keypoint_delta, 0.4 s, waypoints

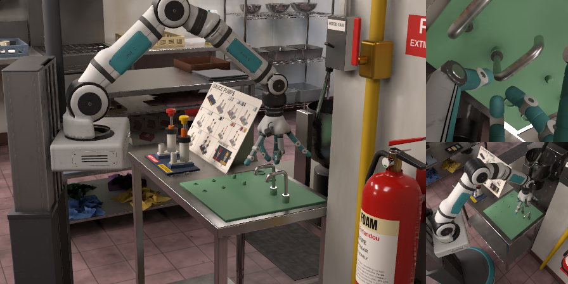R 201 620 1911, 3 100 2, -34 -1 94, 22, tips 0 -20 146, 111 -36 131, 11 15 146, -11 15 146, -109 -35 133. Base. Camera 756, 0 28 96, 100 0 0

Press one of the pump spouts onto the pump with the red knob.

R499533500501500506504501495t500504501i502499498m499498500r502497501l496499496 B500500500
